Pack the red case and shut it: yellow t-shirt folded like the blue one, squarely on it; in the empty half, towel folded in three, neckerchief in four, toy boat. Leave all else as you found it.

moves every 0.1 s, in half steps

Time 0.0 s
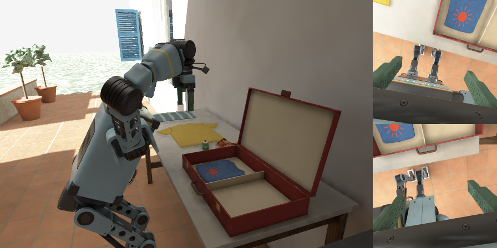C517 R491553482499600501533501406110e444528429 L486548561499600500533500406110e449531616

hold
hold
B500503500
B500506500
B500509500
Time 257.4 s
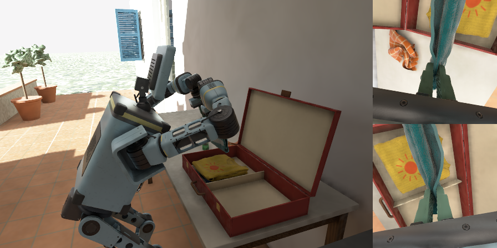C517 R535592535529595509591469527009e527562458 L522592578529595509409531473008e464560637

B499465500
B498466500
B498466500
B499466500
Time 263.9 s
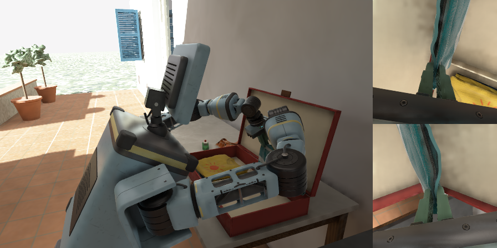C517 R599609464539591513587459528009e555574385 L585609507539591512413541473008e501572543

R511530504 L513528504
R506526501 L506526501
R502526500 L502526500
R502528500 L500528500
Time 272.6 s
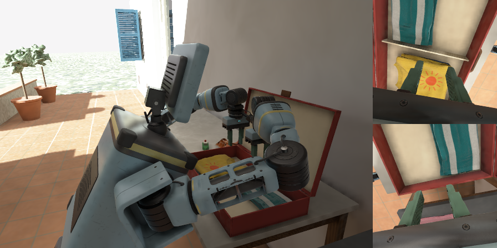C517 R560601456500600500595500530041e552566381 L547602499500600500405500470041e494566551

B503515499
B503516499
B504518500
B504521500
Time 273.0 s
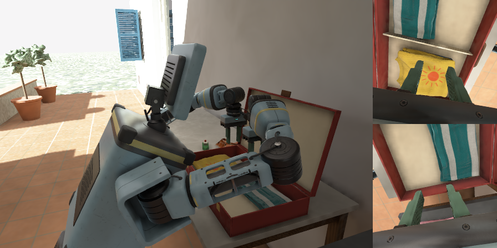C517 R559601463500600500595500530041e551566388 L546602506500600500405500470041e493566558

B504523500
B504524499
B505526499
B506528499
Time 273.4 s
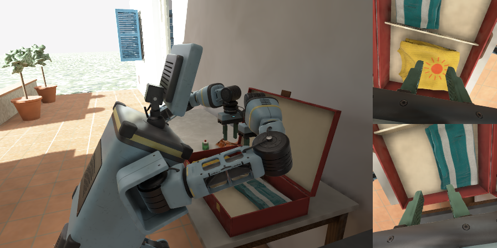C517 R558601473500600500595500530041e550566398 L544602517500600500404500470041e492566568

B506530500
B506531500
B506533499
B506534499
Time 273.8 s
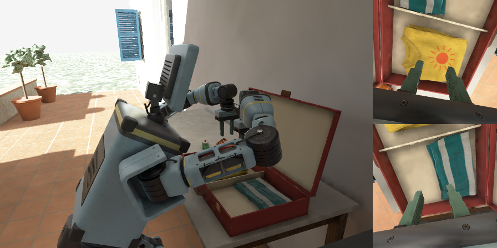C517 R556601487500600500595500530041e548566411 L543602530500600500404500471041e491566582

B507535499
B507536500
B507538499
B507538499
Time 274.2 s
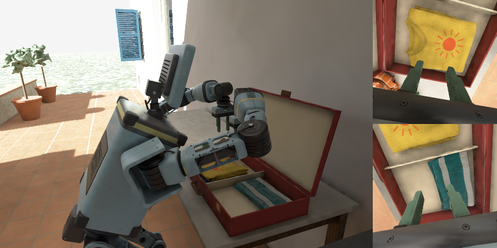C517 R554601503500600500595500530041e546566427 L541602546500600500404500471041e489566597

B508539499
B508540500
B507540499
B507541499
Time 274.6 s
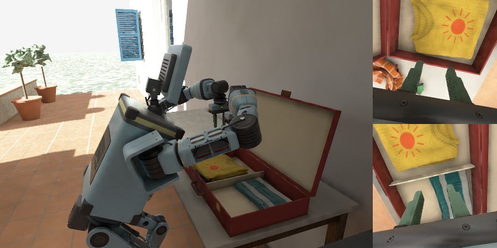C517 R552601520500600500596500529041e543566444 L539602563500600500404500471041e487566614

B508541499
B508541499
B508541499
B508541500
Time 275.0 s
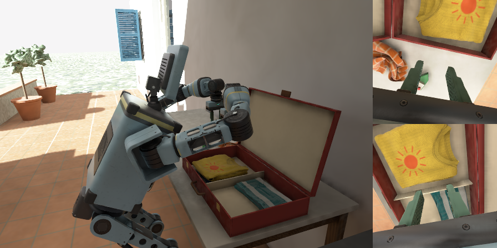C517 R550601538500600500596500529041e541566461 L536602581500600500404500471041e485566632

B508541500
B507541499
B507540499
B508539499
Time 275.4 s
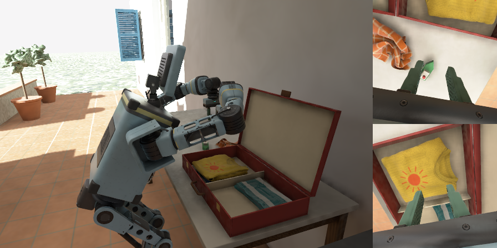C517 R547601555500600500596500529041e538566478 L534602598500600500404500471041e483566650

B508538499
B507538499
B507537499
B507535500
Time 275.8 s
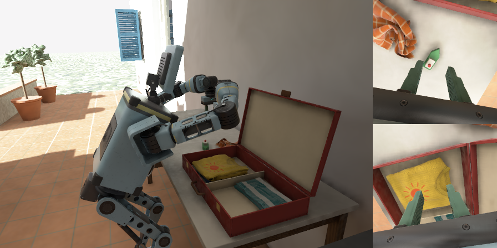C517 R545601571500600500596500529041e536566495 L532602614500600500404500472041e481566666

B506534500
B506533499
B506532499
B506530499
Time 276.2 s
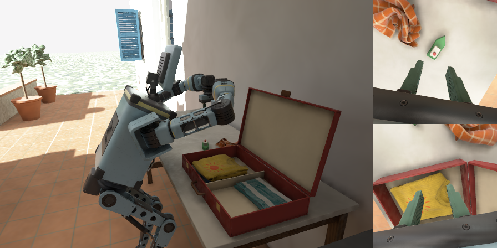C517 R544601585500600500596500529041e535566509 L531602628500600500404500472041e479566680

B505528500
B505527500
B505525500
B505523499
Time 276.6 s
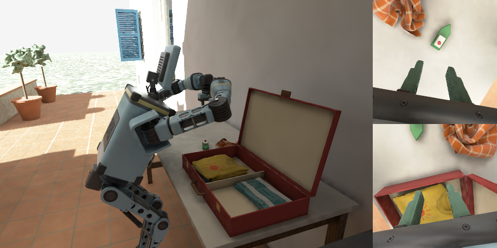C517 R542601596500600500596500529041e533566521 L529602639500600500404500472041e478566692

B504521499
B503520499
B503518500
B503515500
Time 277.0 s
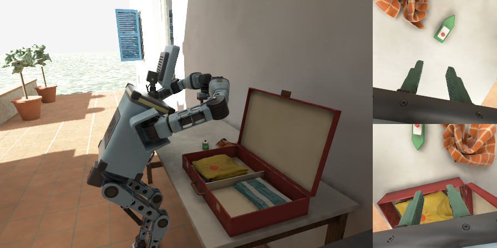C517 R541601604500600500596500528041e532566529 L528602648500600500404500472041e477566700

B503513500
B502510500
B502508500
B501506500
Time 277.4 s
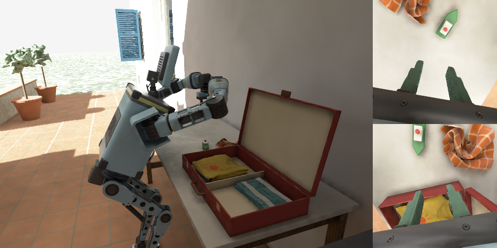C517 R541601608500600500596500528041e531566534 L528602652500600500404500472041e477566705

B501504500
hold
hold
hold
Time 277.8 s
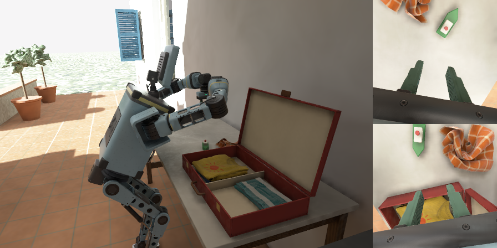C517 R541601609500600500596500528041e531566535 L528602652500600500404500472041e477566706

hold
hold
R501504506500506500500 L501502506
R502510510500514500497 L502502512
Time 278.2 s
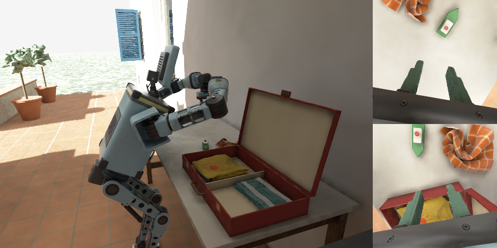C517 R541602610500600500597500525041e531566535 L528602653500600500404500472041e477566706

R502512512500518500500 L505502515
R502512514500520500500 L505502515500500500497
R502512514500522500500 L505504515
R502514514500522500500 L503504516
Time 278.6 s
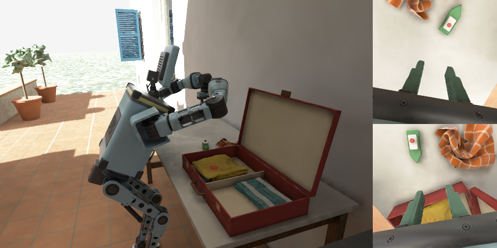C517 R542604612500600500599500510038e532567538 L529602656500600500404500472038e476567708

R503514516500522500500 L503502518
R505516515500524500497 L505502517
R505516517500526500500 L505504519
R503516518500526500500 L505504519500498500497
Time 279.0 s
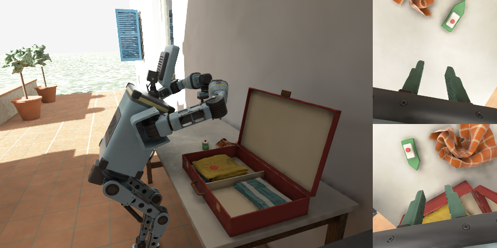C517 R542608616500600500600500492035e532568541 L530603660500600499404500472038e475568710

R503516518502526500500e498496514 L505504521500498500497
R503518520502528500500 L505504521
R503518520500528500500 L503504522
R503518520500528500497 L503504522
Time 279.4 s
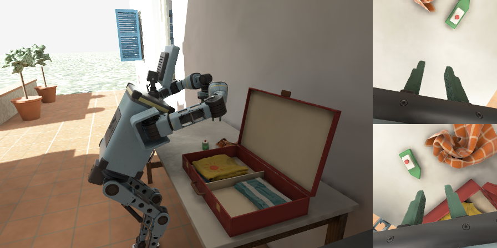C517 R543612620500600500596500472035e532568544 L531604665500600499404500471035e474569711

R503518520500530500500 L506506523
R503518520500530500500 L506504523
R503520522500532500500 L506504523
R503520522500532498500 L506504523502500500497
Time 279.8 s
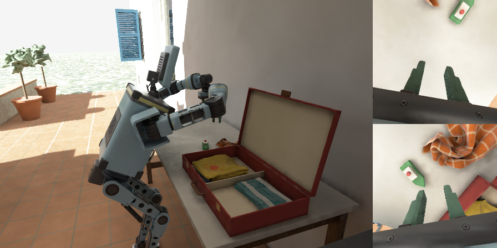C517 R544616625500600500587500450032e532570549 L532605670500600499404500471035e472570713

R503520522500530498500 L506504525e491496508
R503520520502530500497 L506504525
R503524518502532500497 L506504523
R503530518500532500500 L506506523
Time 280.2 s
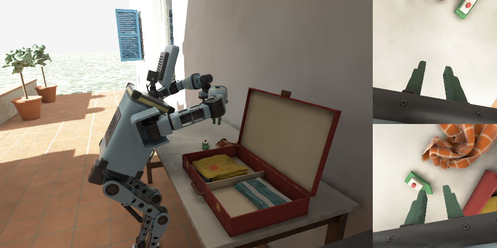C517 R544621629500600500573500432029e531571553 L533606675500600500404500471032e471570715

R503530518500530500500e498508514 L506504523500498500500
R503530516500530500500e498508514 L506504523
R505530515502530500500e499506516 L505504521500500500497
R502532514500530500500e498510514 L503506522
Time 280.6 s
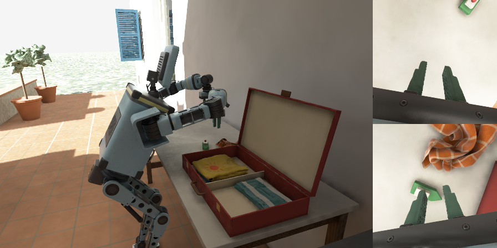C517 R545627632500600500556500417029e531573556 L535607680500600500404500471029e470571716

R503528516502528500500 L506502523
R502530514500528500500 L506504523
R504528514500528500500 L505504521
R502526514502526500500 L503504520500498500500
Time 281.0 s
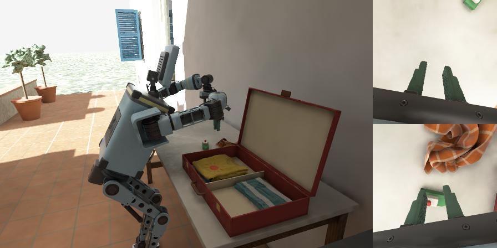C517 R546633635500600500537500407029e531576560 L536607685500600500404500471029e469572717

R502528514502524500500 L503504520
R502526512500524498500 L505504517500500500497
R502524512500524498500 L505504517500500500497
R502522512500522500500 L505504517
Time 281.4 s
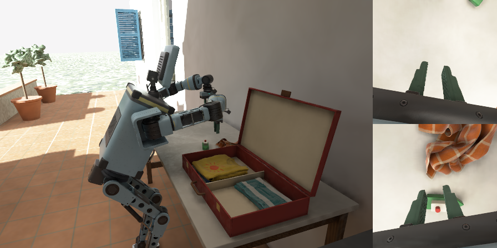C517 R546638638500600500522500402029e530579562 L536608688500600500405500470026e468573718

R504522510500520500500 L503502518
R504520510500520500500 L502502514
R502520510502518500500 L504502514
R502518510502516500500 L504502512
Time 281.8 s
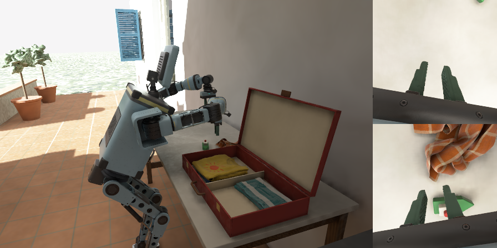C517 R546643640500600500506500400029e530582565 L537609692500600499405500470026e468573718

R501510504500510500500 L501502508
hold
L500500500
hold
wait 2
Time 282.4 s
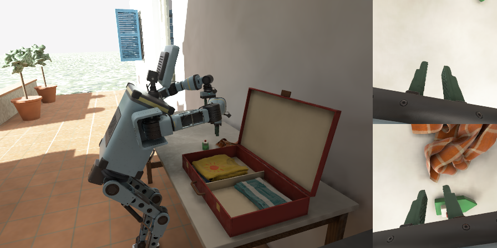C517 R546644641500600500503500400029e530583566 L537609692500600500405500470026e468574719

R500516500e500504500
R500532500500500500497e500510502
R498544500e501518504
R498544500
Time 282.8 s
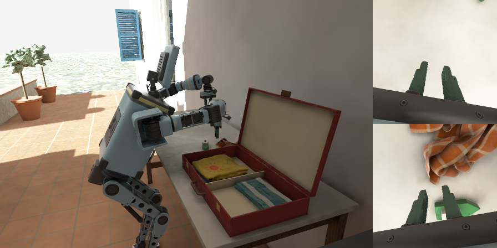C517 R546650641500600500503500400026e530585566 L537609692500600500405500470026e468574719

R498546500
R500546500
R500544500
R500536500
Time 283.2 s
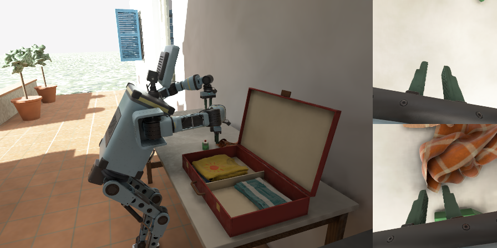C517 R546659641500600500502500400026e530590567 L537609692500600500405500470026e468574719

R500522500
hold
hold
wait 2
R500502500
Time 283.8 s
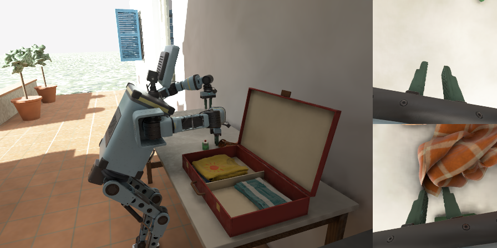C517 R546662641500600500502500400026e530592567 L537609692500600500405500470026e468574719

R500504500
R500506500
R500504500
R500504500
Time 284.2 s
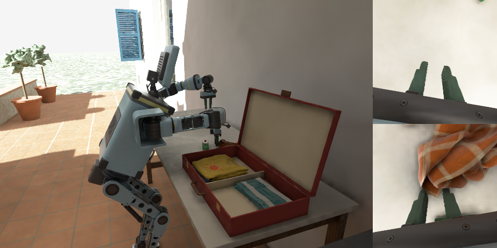C517 R546663641500600500502500400026e530593567 L537609692500600500405500470026e468574719

R500504500
R500506500
R500506500
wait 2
R500506500500500500493
hold
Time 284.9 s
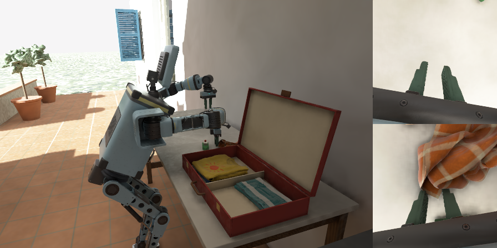C517 R546663641500600500502500400026e530593567 L537609692500600500405500470026e468574719

R500504498
R500504498
R500504500500500500495
hold
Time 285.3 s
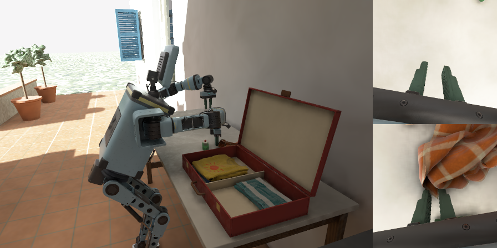C517 R546663641500600500502500400014e530593567 L537609692500600500405500470026e468574719

hold
R500506498
R500506498498500500495
hold
R500504500
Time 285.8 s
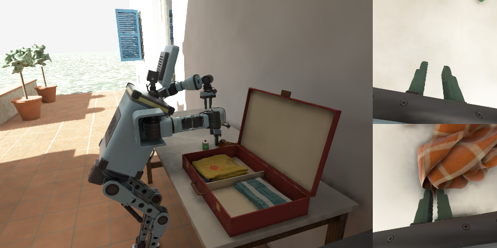C517 R546663641501600500502500400009e530593567 L537609692500600500405500470026e468574719

hold
R500504500500500502497
hold
R500506500500500500505
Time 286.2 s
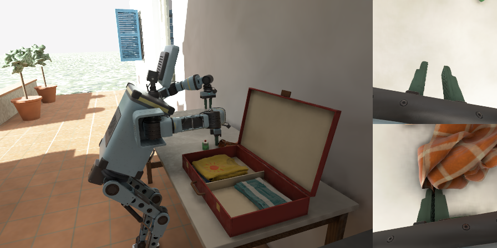C517 R546663641500600500502500400003e530593567 L537609692500600500405500470026e468574719

hold
R500504500500498500495
hold
hold
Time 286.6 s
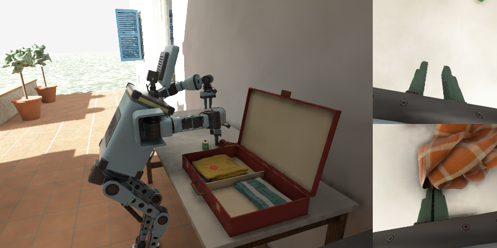C517 R546663641500600500503500400002e530593567 L537609692500600500405500470026e468574719

hold
hold
R500506498
hold
hold
R500504500
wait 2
R500492498
R498478498500502500500
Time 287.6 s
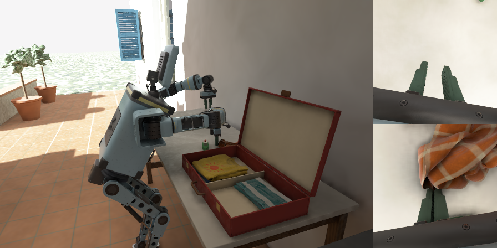C517 R546663641500600500503500400002e530593567 L537609692500600500405500470026e468574719

R498468498
R496466499
R493466497500496500500
R491468495500490502500
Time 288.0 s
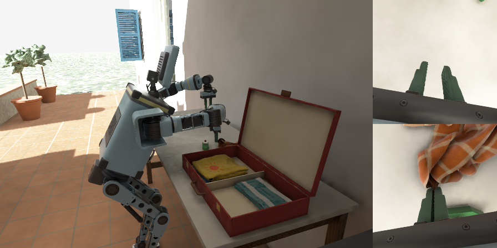C517 R545656640500600500504500400002e530589565 L537609692500600500405500470026e468574719

R491470493498486502500
R489470494498484500500
R487472494500482500500
R487472492500482500500
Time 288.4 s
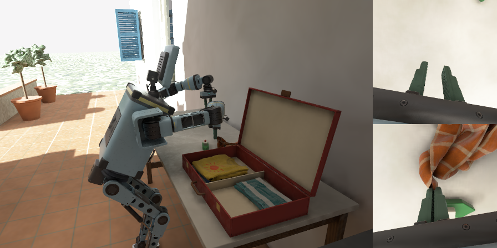C517 R543649639500600500515500401002e531586563 L537609692500600500405500470026e468574719

R489474492500482500500e502480489
R487476492500482500500e500482490 Le500494498
R485482492498480500500e500486490
R485484492500480500500
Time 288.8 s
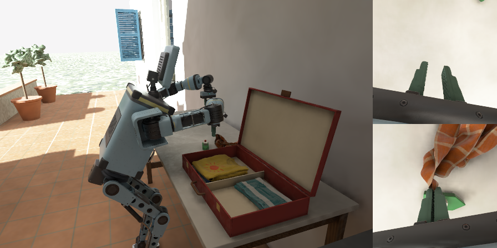C517 R540644637500600500529500404002e531582561 L537609692500600500405500470026e468573718

R484494490500482502500
R487492492500482500500
R487492492500482500500
R485492492500482500500
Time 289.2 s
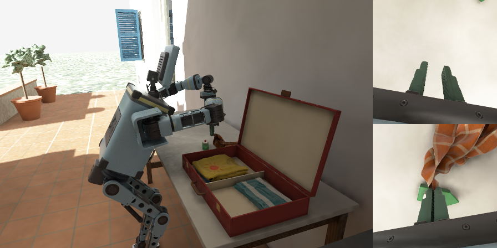C517 R537642635500600500542500409002e532581558 L537609692500600500405500470026e468573719

R487492492498482500500
R489494492498482500500
R489494492500484500500
R489494492500484500500
